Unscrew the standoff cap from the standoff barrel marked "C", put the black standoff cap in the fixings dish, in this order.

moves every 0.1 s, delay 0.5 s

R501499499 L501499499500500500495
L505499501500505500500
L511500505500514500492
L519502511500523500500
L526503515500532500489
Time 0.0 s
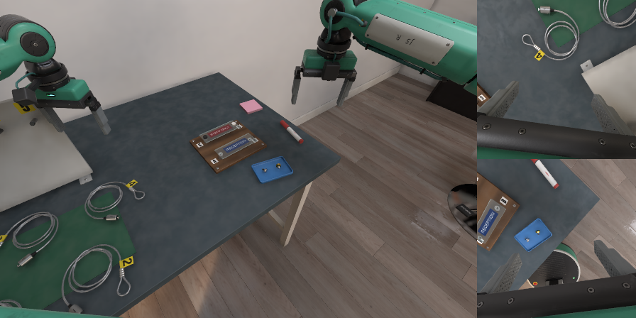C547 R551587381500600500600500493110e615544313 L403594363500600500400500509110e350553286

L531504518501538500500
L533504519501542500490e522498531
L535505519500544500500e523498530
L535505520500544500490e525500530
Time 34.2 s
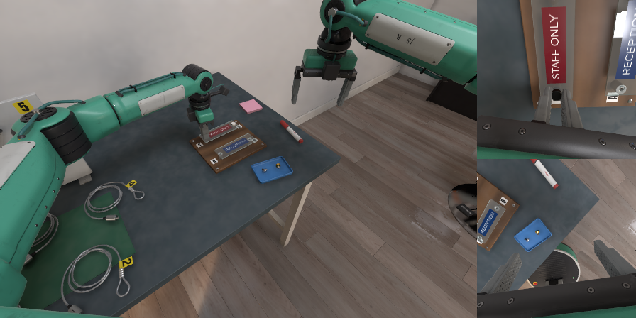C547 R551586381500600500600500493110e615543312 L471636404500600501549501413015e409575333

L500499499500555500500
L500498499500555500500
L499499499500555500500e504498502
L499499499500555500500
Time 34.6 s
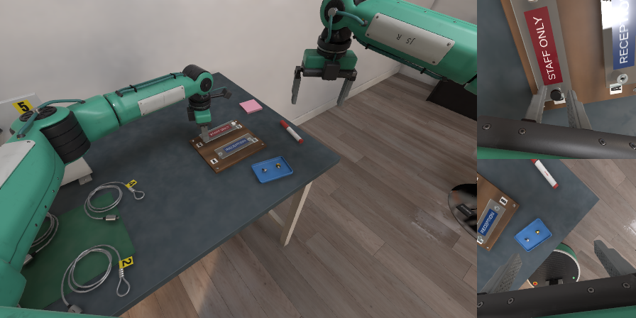C547 R551586381500600500600500493110e615543312 L471636404500600501502501400031e409574333

L499499499500555500500
L500499499500555500500e505499502
L500499499500555500500
L500499499500555500500
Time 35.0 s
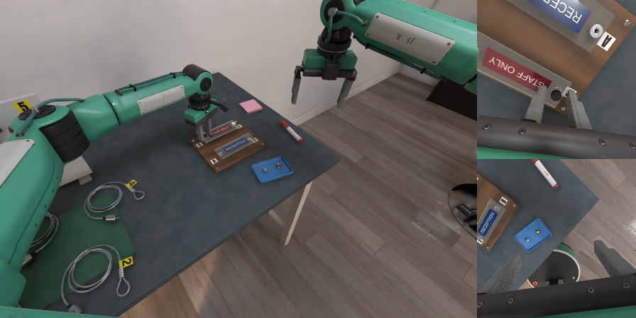C547 R551586381500600500600500493110e615543312 L471636404500600501428501431031e409573334

L500500498500555500500e504498502
L500499499500555500500
L500498499500555500500
L500498498500555500500
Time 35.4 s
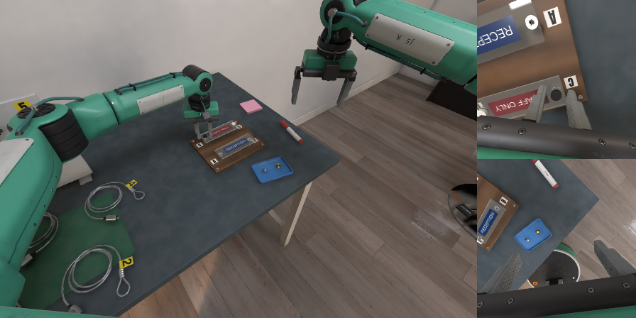C547 R551587381500600500600500493110e615544312 L471636404501600501400500507031e409572334

L500499499500555500500e505497502
L500499499500555500500
L500498499500555500500
L500499498500555500500
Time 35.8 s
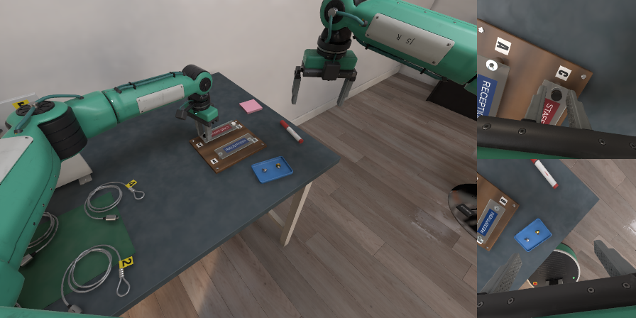C547 R551586381500600500600500493110e615544312 L471636404501600500438501578031e409571334

L500499499500555500500e505499501
L500499499500555500500
L500499499501555500500
L499500499500555500500e503498501
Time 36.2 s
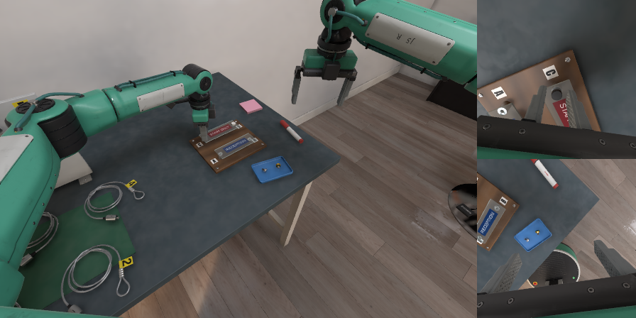C547 R551586381500600500600500493110e615543312 L471636404500600499516501599031e409570334

L499499499500555500500
L500498499500555499500
L500499498500555499500
L499499499500552500470e504500501
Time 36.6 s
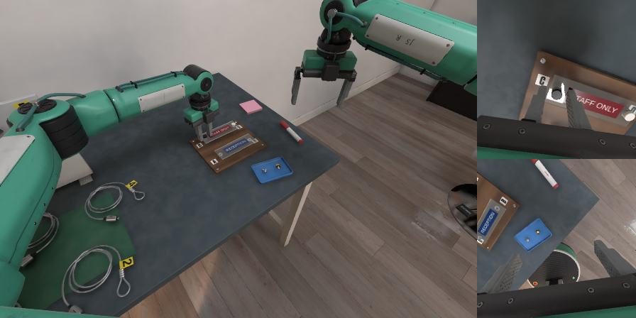C547 R551587381500600500600500493110e615544312 L471637404500600500584501555031e409571334

L500499499500533500500
L500498499500513500500
L500499499
hold
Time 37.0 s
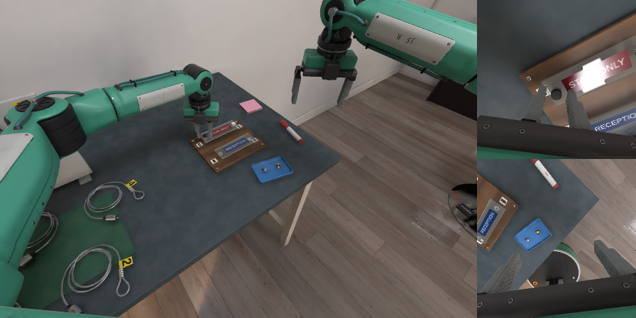C547 R551586381500600500600500493110e615543312 L471636404500600500597500475031e409569334

hold
hold
hold
hold
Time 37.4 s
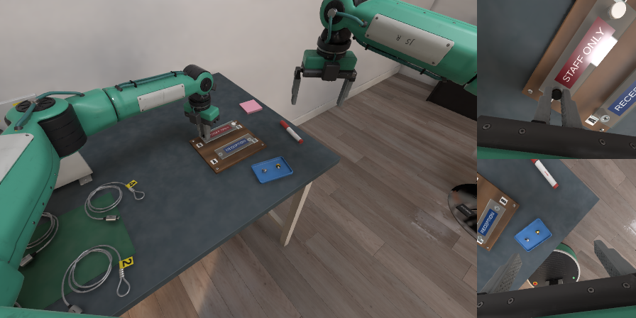C547 R551587381500600500600500493110e615544312 L471636404499600500585500447015e409569334

hold
L500500499
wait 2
L500500499500477500500
L500500499500455500500e504501501
L500500499500446500500
L500500499500445500500
L500500499501445500500e503502501
L500500499501445500500
L500500499500445500500
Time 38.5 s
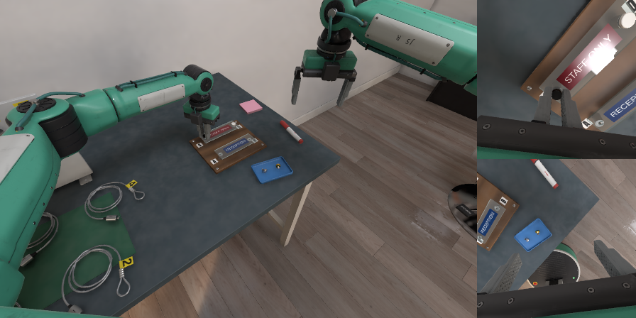C547 R551587381500600500600500493110e615544313 L471636404500600499597500477015e409569334

L500500499500446500500e504502501
L499500499500446500500
L499500498500445500500
L499500498500445500500e503504501
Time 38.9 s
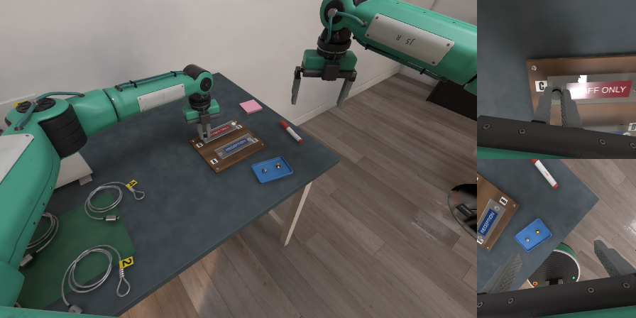C547 R551587381500600500600500493110e615544313 L471636404500600500582500557015e409570334

L499500498500446500500
L499500498500446500500e503502501
L499500498500445500500
L499500498500445500500
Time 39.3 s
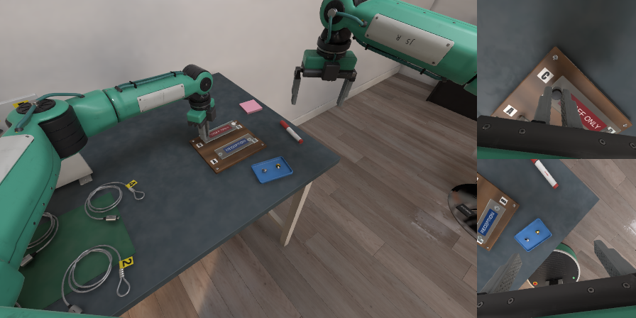C547 R551587381500600500600500493110e615544312 L471636404500600500514500599015e409571334

L500500498499445500500e505503501
L500500498499445500500
L500500498500446500500
L500500497500446500500e503502501
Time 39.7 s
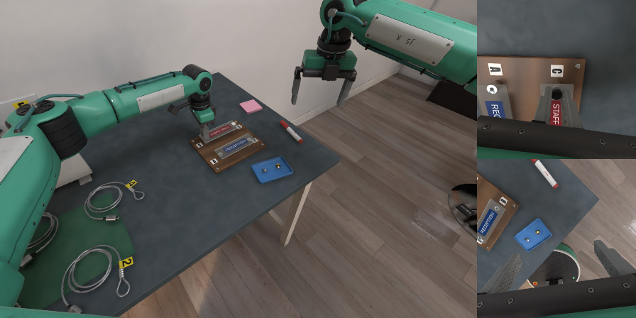C547 R551587381500600500600500493110e615544312 L471636404501600500437500578015e409571334

L500500497500445500500
L500500497500445500500
L500500497500445500500e504503501
L500500498499446500500
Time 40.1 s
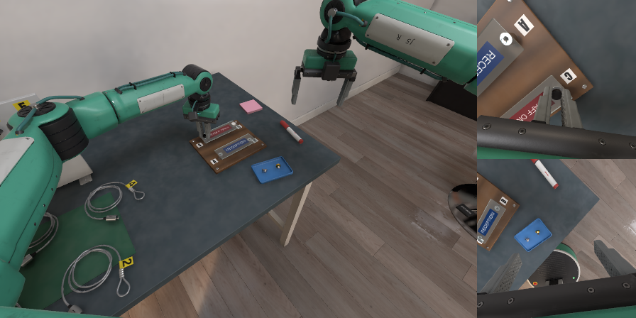C547 R551587381500600500600500493110e615544312 L471636404500600501400500507015e409572334

L500500498499446500500
L500500498500445500500e504503501
L500500498500445500500
L500500498500446500500
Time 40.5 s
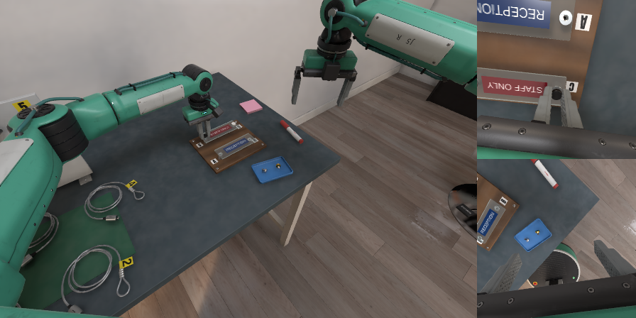C547 R551587381500600500600500493110e615544312 L471636404500600501428501431015e409572333

L500500498500449500500
L500500498500465500500e504501501
L500500498500487500516
L500500498500517500500
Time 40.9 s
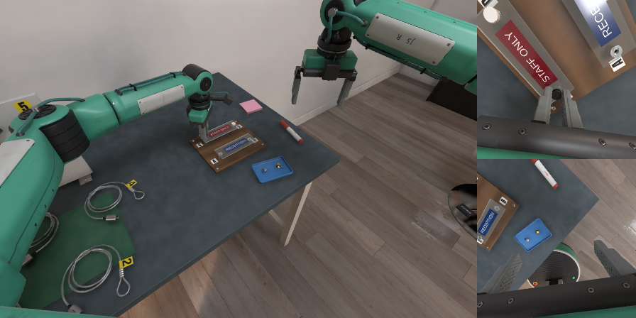C547 R551586381500600500600500493110e615543312 L471636404500600500501500400015e409573334

L500500499500542500500
L500498500500553500500
L500499499500555500500e504497502
L500499499500555500500
